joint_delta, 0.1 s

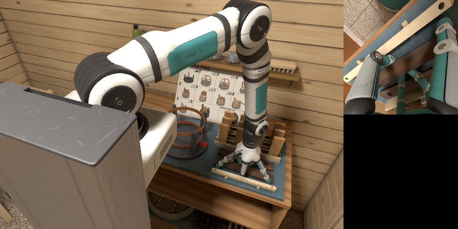R joints 38 72 92 0 16 -37, 455 -305 27, 0 0 -100, 100 -1 0, 38, tips 0 -28 146, 105 -34 136, 14 22 146, -14 23 145, -104 -34 137. Torso joints 875. Base. Camera -260 -273 819, 73 31 -61, 38 -92 -1

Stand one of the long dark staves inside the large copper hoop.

R500500500500500500485t500516493i494502504m496488495r504489496l504501502 B500500500
